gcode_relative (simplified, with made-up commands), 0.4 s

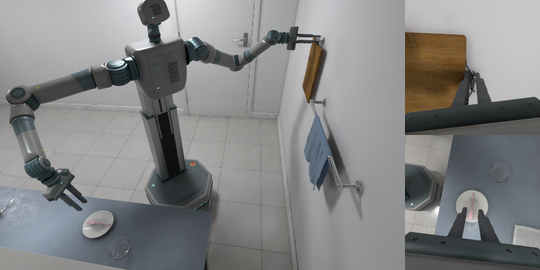R 388 -649 172, 24 25 -94, 71 -70 0, 30. L 459 842 593, 78 62 0, -13 16 98, 16. Camera 1262 -504 1070, -66 41 -63, 57 82 -6

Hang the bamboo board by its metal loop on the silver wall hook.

T2 G91 G1 X-40.3 Y-38.1 Z-0.4
